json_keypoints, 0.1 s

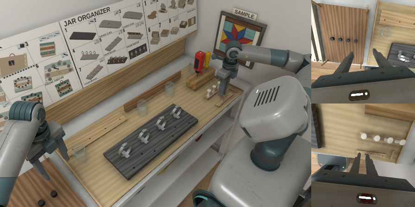R 435 -501 86, 0 0 -100, 0 -100 0, 20. L 564 354 185, 0 0 -100, 26 -97 0, 77. Base. Camera 13 413 887, 52 -51 -68, -70 -71 0
{"right": {"points": [434.9, -501.9, 205.5, 435.0, -481.6, 85.6, 434.8, -521.3, 85.4]}, "left": {"points": [563.2, 354.4, 305.4, 576.1, 307.7, 185.5, 551.1, 401.1, 185.4]}, "base": [0.0, 0.0, 0.000]}

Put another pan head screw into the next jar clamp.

{"right": {"points": [429.6, -515.2, 188.4, 429.6, -495.7, 68.4, 429.4, -535.4, 68.5]}, "left": {"points": [563.7, 354.6, 305.2, 576.6, 307.9, 185.2, 551.6, 401.3, 185.1]}}
